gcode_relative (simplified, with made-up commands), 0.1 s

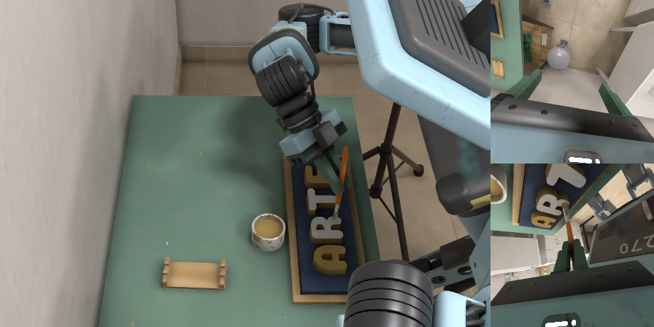R 324 -19 132, -51 52 -69, -72 -70 1, 9. L 395 478 330, 0 0 -100, 0 100 0, 110. Base. Camera 525 749 1016, -3 -68 -73, -100 2 2

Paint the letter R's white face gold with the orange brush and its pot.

T1 G91 G1 X3.2 Y3.0 Z0.0 A0.0 B0.0 C0.0 S0.0
